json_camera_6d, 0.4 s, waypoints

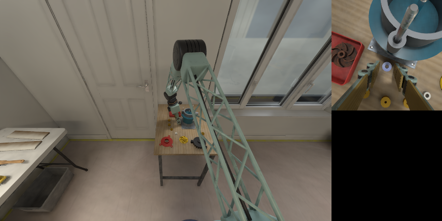R 127 104 1157, 26 72 64, 26 59 -76, 44. Base. Camera 830, 0 -79 -61
{"arm": {"position": [0.127, 0.104, 1.157], "rotation": [0.930, -0.366, 0.029, 0.257, 0.592, -0.764], "gripper": 0.044}, "base": [0.000, 0.000, 0.000]}

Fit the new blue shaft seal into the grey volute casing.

{"arm": {"position": [0.130, 0.112, 1.163], "rotation": [0.927, -0.373, 0.038, 0.268, 0.589, -0.763], "gripper": 0.044}, "base": [0.000, -0.001, 0.000]}
